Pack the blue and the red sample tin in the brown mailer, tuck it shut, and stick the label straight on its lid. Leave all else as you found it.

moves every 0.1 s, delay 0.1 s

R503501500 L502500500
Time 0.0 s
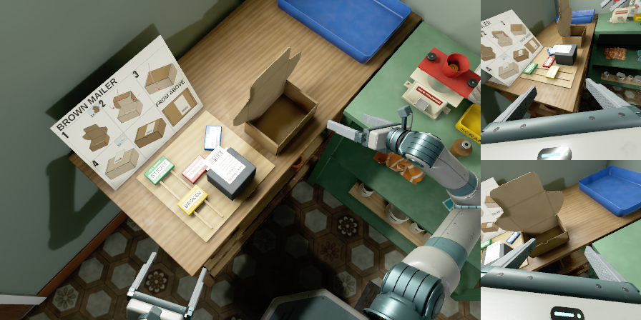C569 R582761383453563561588534533128e679777320 L462766279523555580596502472128e447788168

R502499501 L503499501
R502496501e494475522 L503496501e501498495
R502491501e495471521 L503491501e502493494
R502485501e495464520 L503484501e502487494
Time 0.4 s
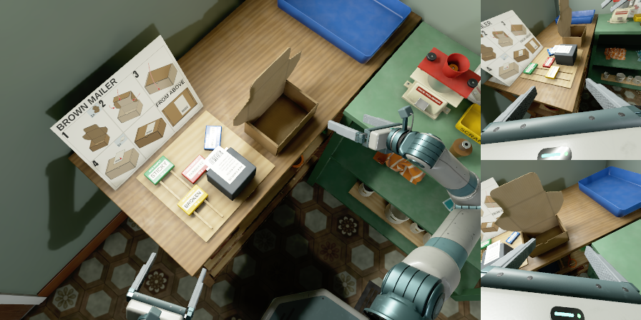C569 R582760383453563561588534533128e679776320 L462765279523555580596502472128e447786167

R502480501e495459520 L502479500e502482494
R502475501e495454521 L502474500e501477495
R502470501e494451523 L502469500e500473496
R502467501e493448525 L503466501e499470497
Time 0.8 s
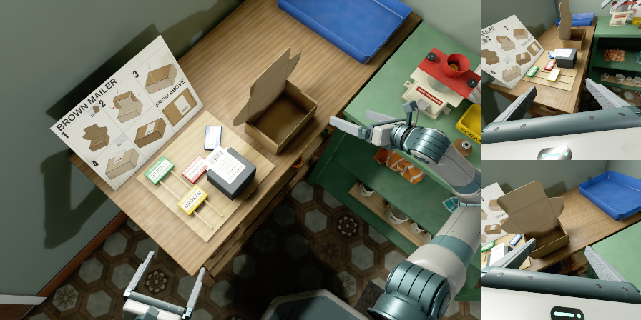C569 R582751383452563561588534534128e679768320 L462757279523555580596502472128e447778167

R502468501e493448524 L503467501e499471496
R502471501e494450523 L503470501e500473495
R502473501e495451522 L503472501e501475494
R502474501e494452522 L503472501e501475495
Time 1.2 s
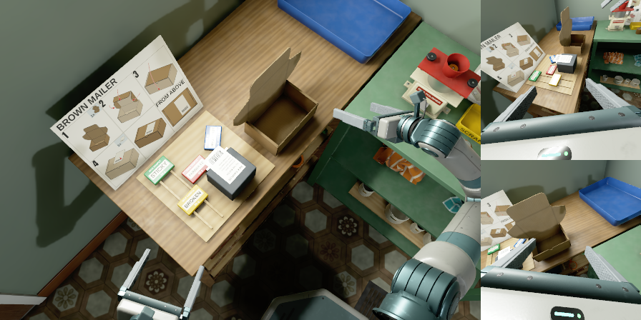C569 R582742383452563561588534534128e679760320 L462747279523556580596502472128e446770168

R502473501e494451522 L503472501e501475495
R502474501e494452521 L503473501e502476494
R503473501e495451521 L503473501e502475494
R503473501e495451521 L503472501e501475494
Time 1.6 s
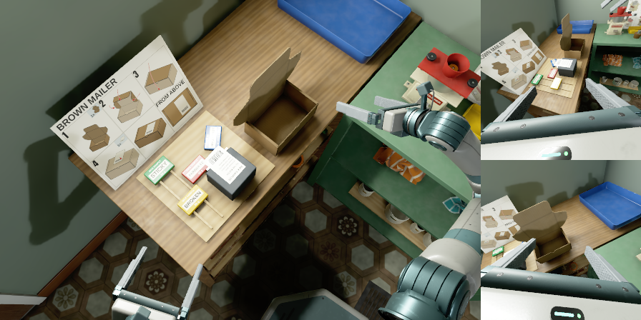C569 R582733383453563561588534533128e679751320 L462738279523556580596502472128e446761168

R503473501e495451522 L503473501e501475494
R502473501e494451523 L503472501e501475494
R502473501e494450523 L503472501e501475494
R502472501e494450523 L503471501e501475494
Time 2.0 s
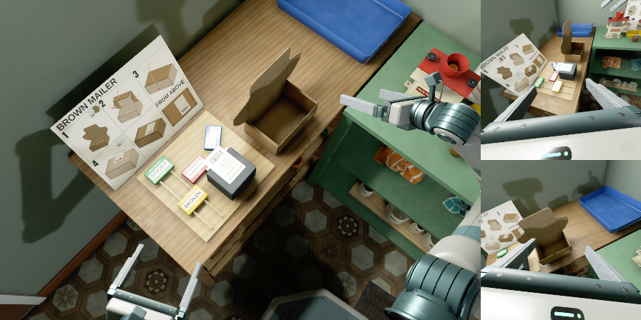C569 R582723383453563561588534533128e679742320 L462728279523555580596502472128e446752168

R502473501e494450523 L503472500e501475494
R502473501e494451523 L503473500e501475494
R502474501e494451523 L503474501e501476494
R503474501e494451523 L503473501e501475494
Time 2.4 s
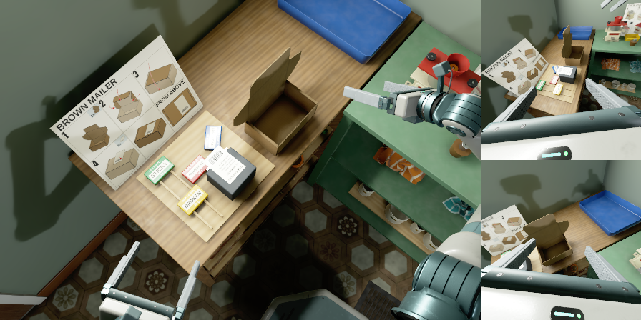C569 R582714383453563561588534533128e679732320 L462719279523555580596502472128e446742168

R503474501e494450523 L503473501e501475494
R503473501e494450524 L503472501e501475494
R502474501e494450524 L503473501e501476494
R502474501e493450524 L503473501e501476494
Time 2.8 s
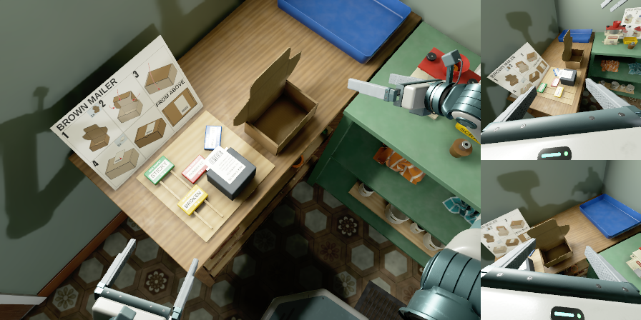C569 R582705383453563561588534533128e679723320 L462710279523555580596502472128e446733168

R502476501e494451523 L503475501e502477493
R503479501e494453521 L503479501e503479492
R503485501e494458521 L503484501e503484491
R502490501e494465523 L503490501
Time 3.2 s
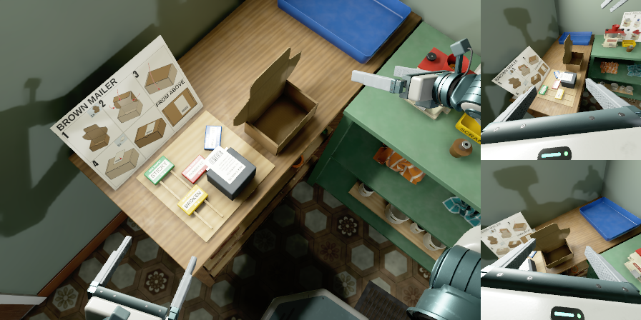C569 R582697383453563561588534533128e679715319 L462702279523555580596502472128e447725168

R502496501
hold
R502500502
hold
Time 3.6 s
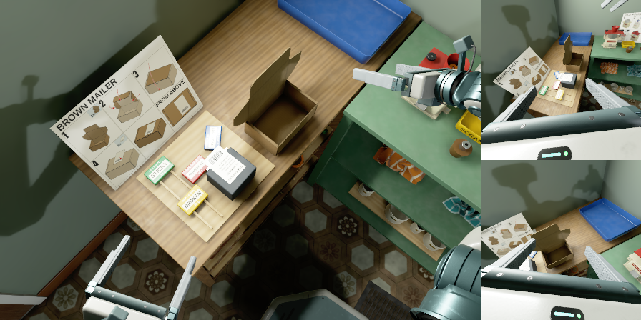C569 R582695383453563561588533533128e680712318 L462700279523555580596502472128e447722167

hold
hold
hold
B504495495
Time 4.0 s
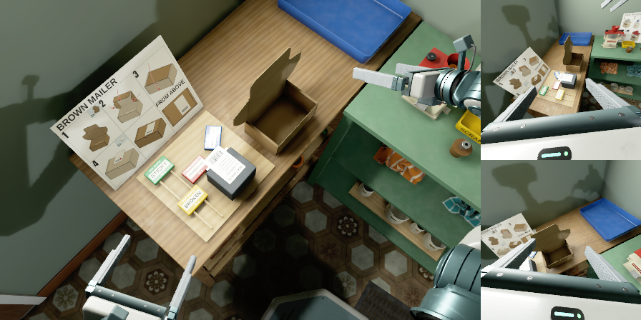C569 R582695383453563561588534533128e680712318 L462700279523555580596502472128e447722167

B511487486
B521476476
B529467466
B535458459
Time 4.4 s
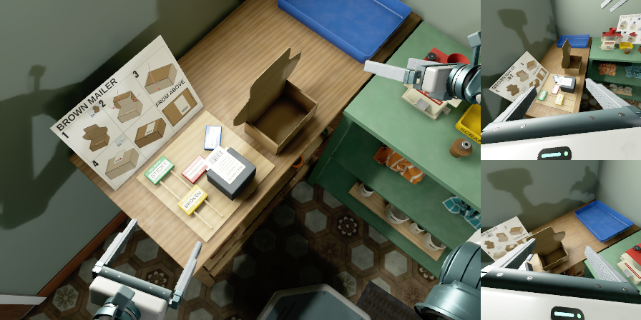C569 R590693388455562564589534530128e683712321 L465699290526554580594502467128e446722180

L501506513 B538451452
B541447450
B539446449
B536449452
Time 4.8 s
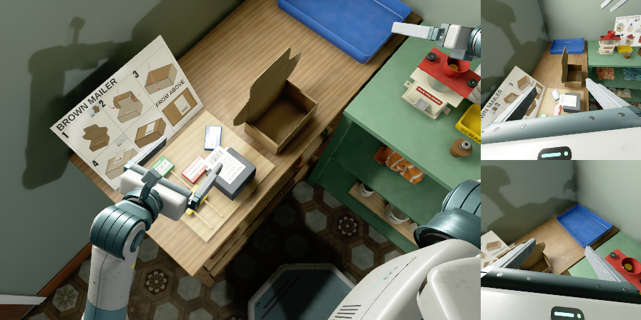C569 R614697418465564568593534516128e696712333 L477701338537556574589501454128e442722224

B531455458
B525462466
B519472475
B512483484
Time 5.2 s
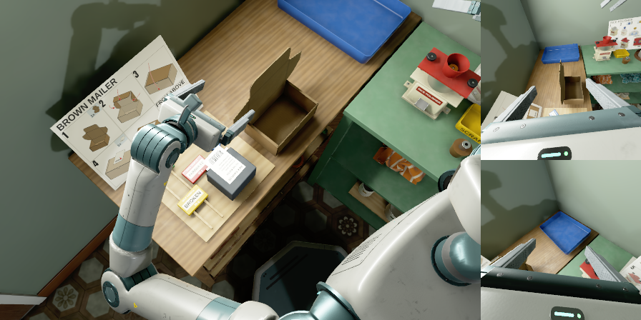C569 R640695431472563573594534506128e712709343 L495700367545556570583502444128e445722261

hold
hold
hold
hold
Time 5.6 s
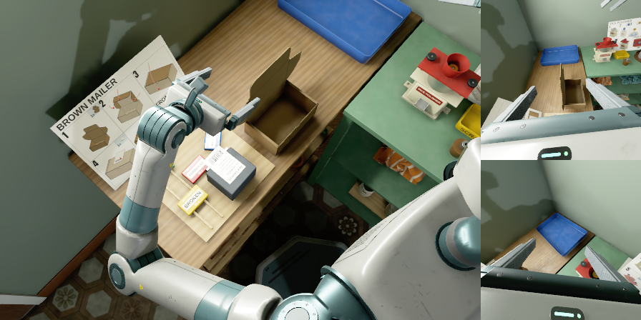C569 R643695435474563573594534504128e716708347 L497700374547556569582502443128e447722270

hold
hold
hold
hold
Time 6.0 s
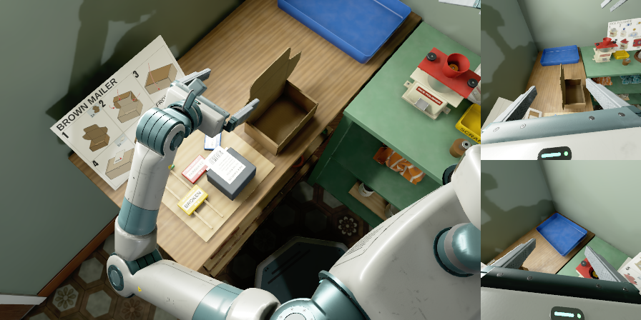C569 R643695434474563573594534504128e716708346 L497700373547556569582502443128e447722271

hold
R498503498499499501500 L504505492499502497500
R495508499497498503500 L508512486497504493500
R490516501494497506500 L514521476495507486500
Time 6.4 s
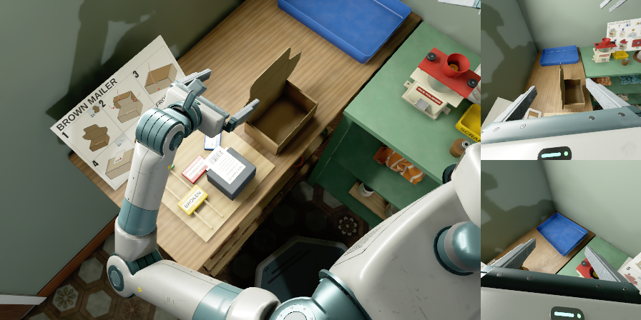C569 R642695434473564572594534504128e716708347 L497701372548555568581500442128e447722270

R485522501491495508500 L518527466493510480500
R477526501488493510500 L523528454493512472500
R471527500487492512500 L524524445493513466500
R466526500486491514500 L522513441495512462500e532545443
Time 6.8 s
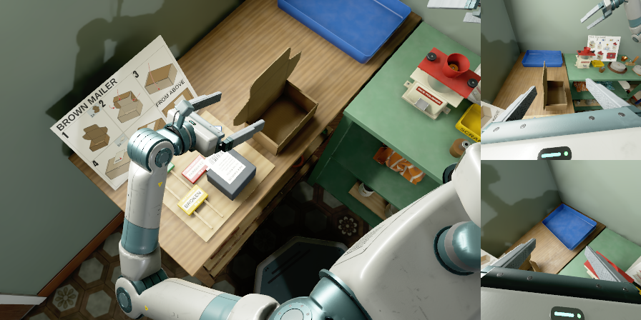C569 R634704435461569561589545506128e715709348 L504710358571542556569472433128e452735255

R464525499486491515500 L517500443497509460500
R462523499485491515500 L510487448499505458500
R461520499485492515500 L502477454500502458500
R460516500485492515500 L492470462500498458500
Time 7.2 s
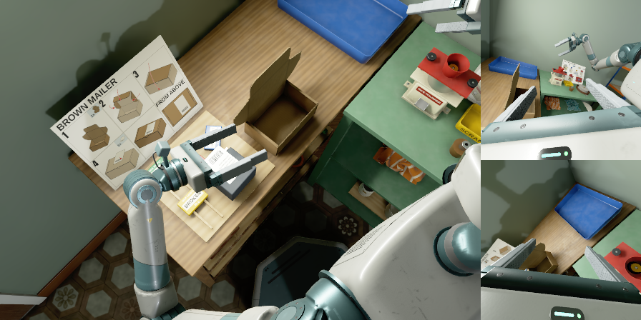C569 R621712434444570545580560505128e713708352 L507708340587505550543444429128e465749235

R459513499484492515500 L483465470499495458500
R458509500484493515500 L474464479497492458500
R457506501484494515500 L467465487495491459500
R457503502483494514500 L461469495492489460500
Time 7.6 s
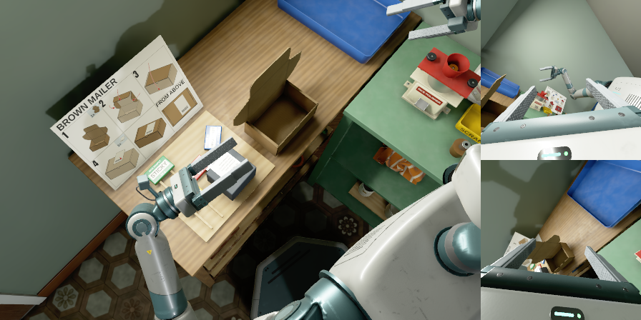C569 R608715434431567528570572500128e711706358 L501698332578471555521429433128e476755225

R458501503482495514500 L456474503489488460500
R459498504481496513500 L454482510486488461500
R461496505480498511500 L454490516484488463500e517505487
R467494507481499508500e483467540 L458500519483489467500e507500487
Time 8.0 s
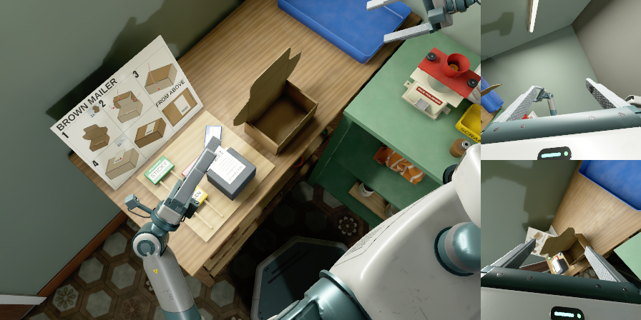C569 R593715435420560510558580487128e707701368 L486690333551449570494417444128e487759217

R473494508482500506500e481471537 L464507521483491471500e497496486
R477494510483501504500e478482534 L469513522483492473500e484489482
R478495512482503503500e470499533 L472520525480492473500e470480479
R479495514481504501500e462513533 L475528527477493472500e453467475
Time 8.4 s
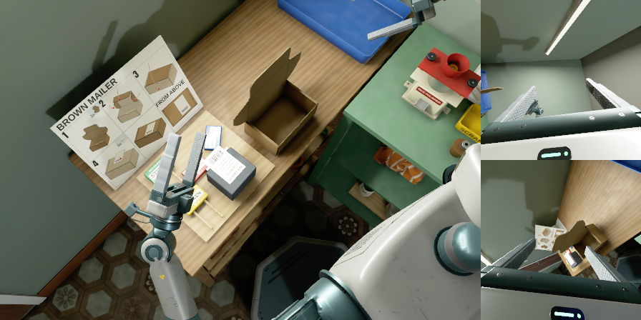C569 R583713439417555498553579469128e702691379 L473693340525451584469414459128e487758211

R480497516480505499500e456520533 L478536529474493471500e432450476
R481499518479506497500e453519533 L483544530473494471500e416432483
R484502519480507494500 L488551528471494471500e411423497
R487506519480507492500 L492558525469494472500e418423512
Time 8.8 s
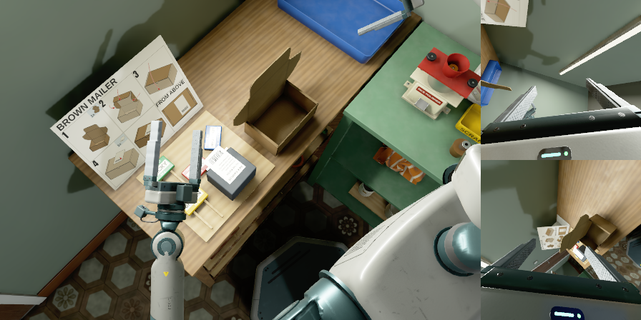C569 R575712444417555489552568448128e691694388 L465705351505472596442421480128e469744203

R490510518481507489500 L497564522466495473500e431431524
R492514518482506487500 L502567518465495475500
R493518516484505485500 L506566515464495476500
R493522513485504484500 L510565512464494477500
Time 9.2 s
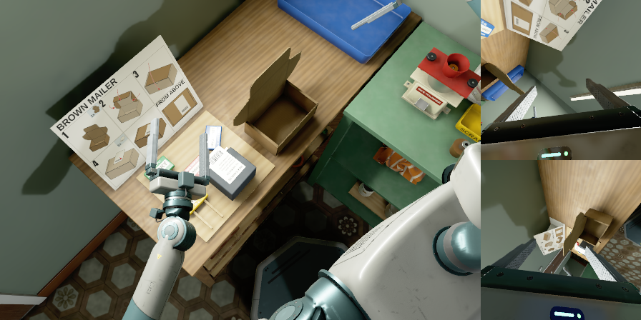C569 R571716451424563482555547431128e678696397 L464725358495508600419441501128e445723208

R493526509486501483500 L512561511463494477500
R493529506487499481500 L515556512463493478500
R492530501489495481500 L516546515463492479500
R492528498492493481500 L517537519464490480500
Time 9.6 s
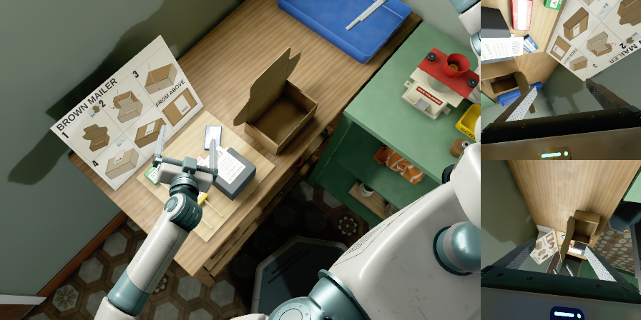C569 R568724454438573471562523425128e663696404 L467745363495548588406468512128e436713224

R493524495494491483500 L518522524467490481500
R496519494496490485500 L519509527472490483500
R498513494497491489500 L518498526479492487500e502483566
R500508495498493492500 L516494520485495491500
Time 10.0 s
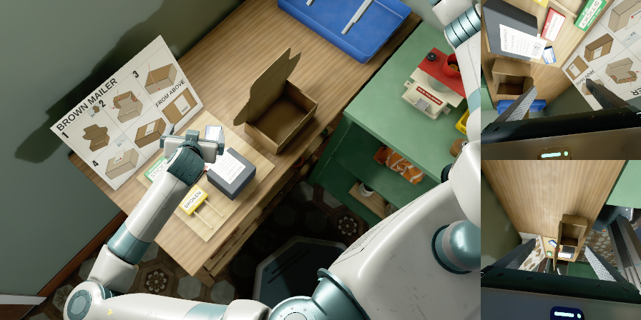C569 R565732453456580460572505431128e647694410 L471753371500576565401493508128e433709249

R501504496 L511495512
L506497505496499498500
hold
hold
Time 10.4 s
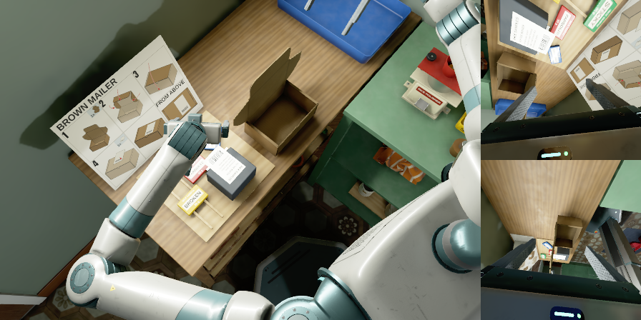C569 R565734452462582457575500434128e641692411 L474752375503582557400500505128e434705262

R501501499
hold
hold
hold
R503501499 L504500499
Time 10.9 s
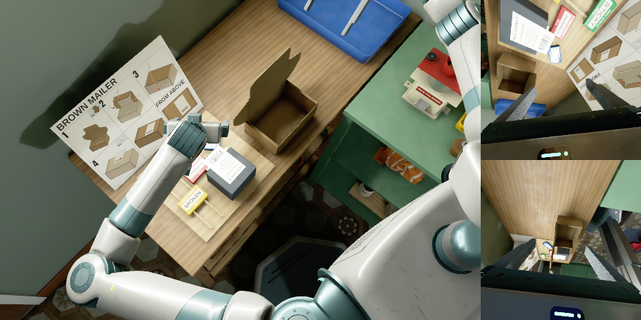C569 R565734452462582457575500434128e641692411 L474752376503582557400500505128e434705262

hold
R503502499
hold
R502501499
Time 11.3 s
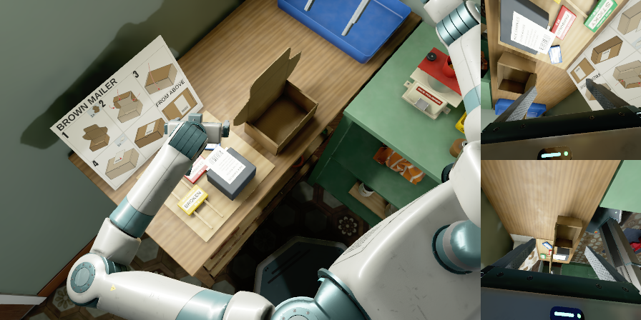C569 R565734452462582457575500434128e642692411 L475752375503582557400500505128e434705262

hold
L502500500500500500491
L503505503
L504512508500500500483
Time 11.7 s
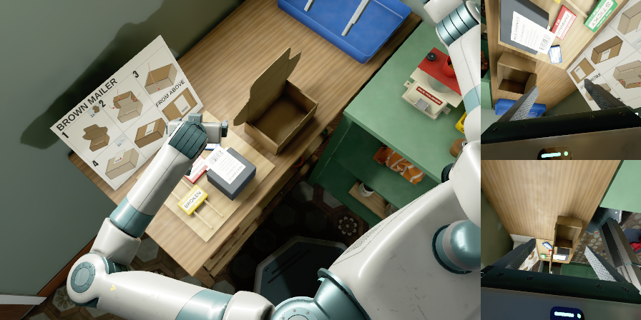C569 R565734452462582457575500434128e642693411 L475752375503582557400500505119e434705262

L507524515
L509533522500500500481
L510541527
L511545529500500501491
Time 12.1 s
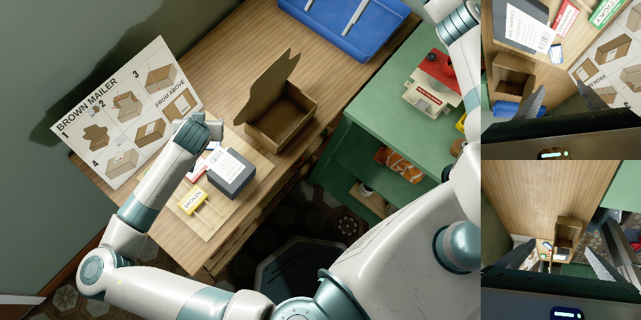C569 R565734452462582457575500434128e642693411 L476760381503582557400501505083e437709266

L510547527
L509546522
L506541515
L504532507
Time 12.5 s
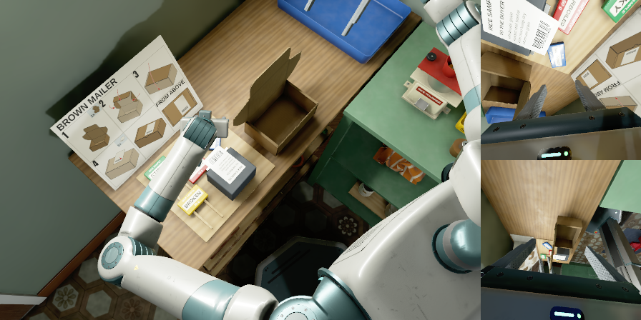C569 R565734452462582457575500434128e642693411 L479775390503582557400500505074e444717272

L502521502
L502511500
hold
hold
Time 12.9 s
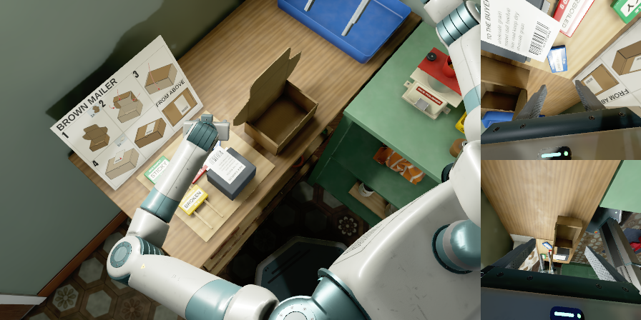C569 R565734452462582457575500434128e642693411 L479783391503582557400500505074e447721273

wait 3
L502499499
hold
hold
L502508499e501500502
L502518500e504504502
L502530500e508510501
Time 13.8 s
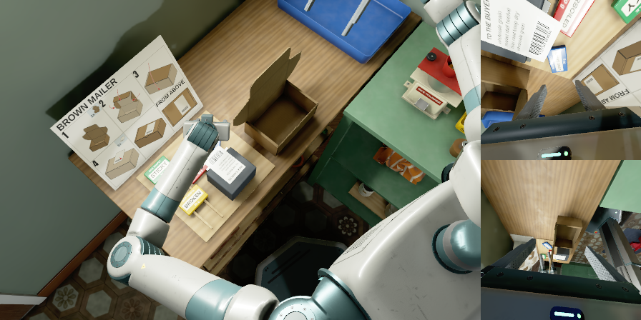C569 R565734452462582457575500434128e642693411 L479784391503582557400500505074e448722273

L501537500e511515501
L501540499e512516501
L502537499e512514502
L502530499
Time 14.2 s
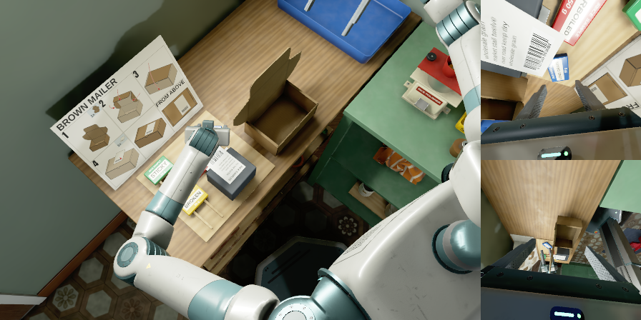C569 R565734452462582457575500434128e642693411 L479794391503582557400500505074e450726273

L502522499
L501513499
hold
L502502499
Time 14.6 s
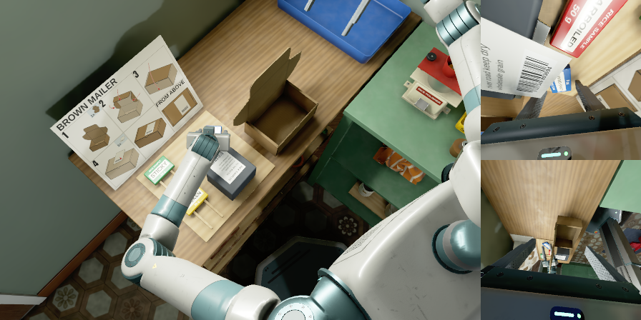C569 R565734452462582457575500434128e642693411 L479803391503582557400500505074e453729273

hold
hold
L502500500500500500469
hold
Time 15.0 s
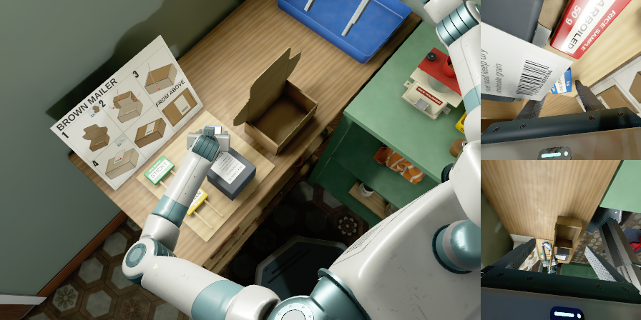C569 R565734452462582457575500434128e642693411 L479803391503582557400500505073e453730273

hold
hold
L501493499
L500482499
L497467499
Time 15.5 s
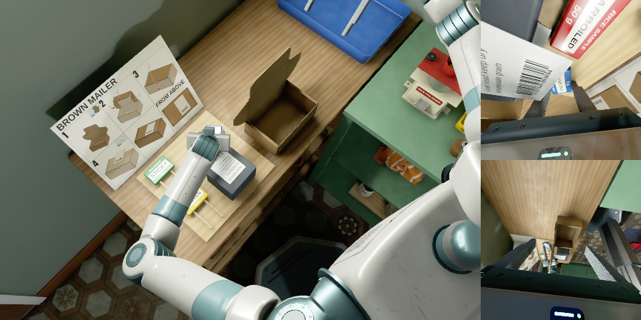C569 R565734452462582457575500434128e642693411 L479803391503582557400500505054e453729273

L496452499
L495442497500499500500
L498437494500497500500e480472501
L503447486500492500500
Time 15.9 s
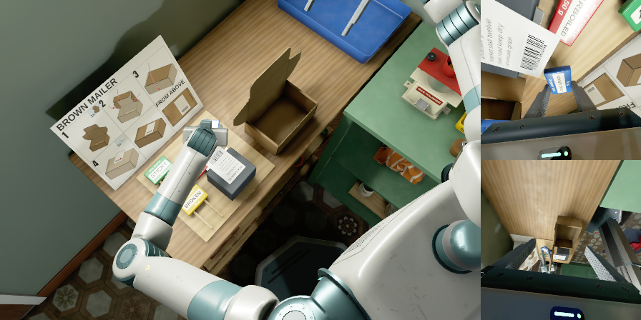C569 R565734452462582457575500434128e642693411 L477790391503582558400500504054e449724272

L512466475500486500500
L520486465499481500500
L524499460500478500500
L525503460500477500500
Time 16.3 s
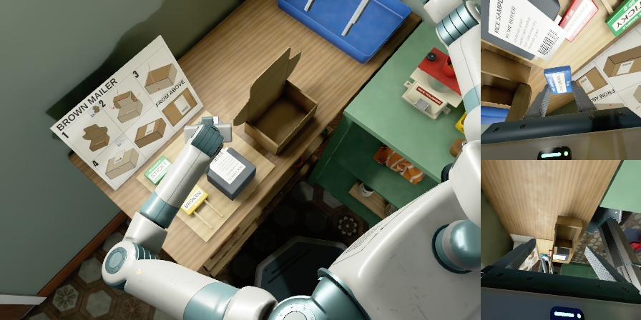C569 R565734452462582457575500434128e642693411 L479776384495582557400500491054e446722270

L525505459500476500500
L527505462500476500500e523528498
L531505468500476500500
L538505482500477500500
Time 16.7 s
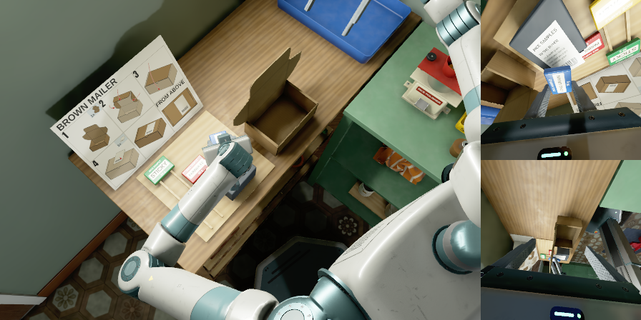C569 R565734452462582457575500434128e642693411 L487777371480582554406501465054e452732266

L545506500499479500500
L550505519499482500500
L551504534500485501500e555513555
L549503543500489501500
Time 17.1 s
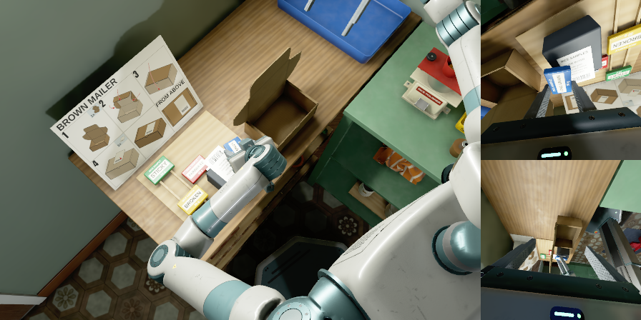C569 R565734452462582457575500434128e641693411 L500778369468582547418501443054e468741276

L547502546500491500500
L546501547500492500500
L546500547501492500500e553491547
L545500547501492500500e553487545
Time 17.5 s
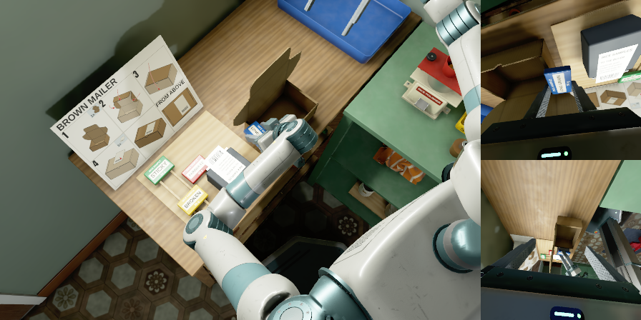C569 R565734452462582457575500434128e641693411 L517780386461582542427500432054e492742299

L544501546501493500500e552484542
L539501540500494499500e547484535
L531501532501495499500e538486527
L521500521
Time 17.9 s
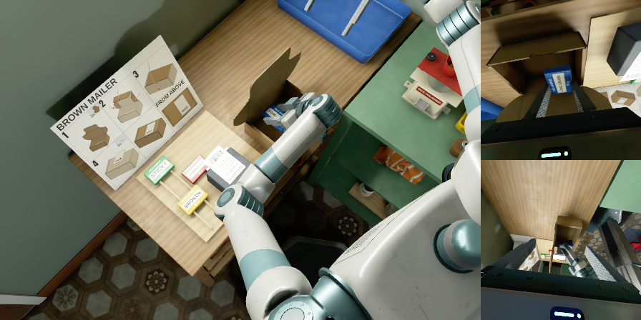C569 R565734452462582457575500434128e641693411 L531780401457582538433499426054e509737312

L511500511501499500500
hold
hold
hold
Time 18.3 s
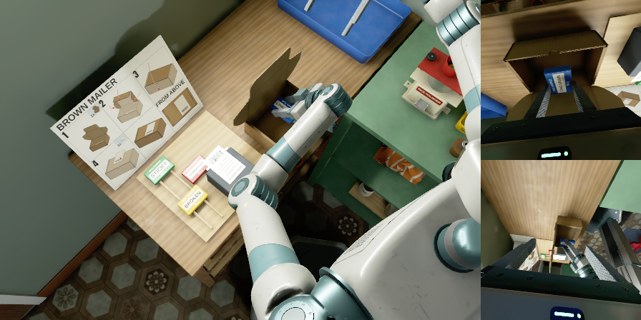C569 R565734452462582457575500434128e641693411 L535780405457582538435500424054e512736314

hold
hold
hold
L501511501
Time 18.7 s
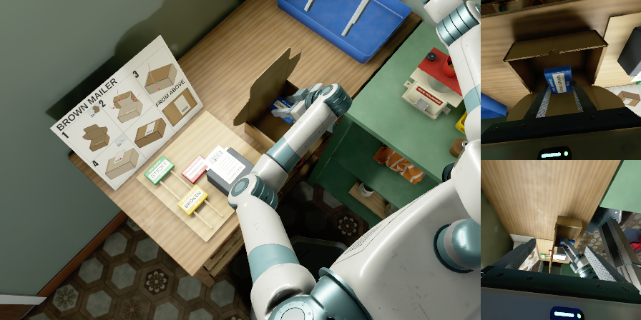C569 R565734452462582457575500434128e641693411 L535780405457582538434500425054e512736314

L499523502
L498538504500501500500
L497545505
L498547505e505506496
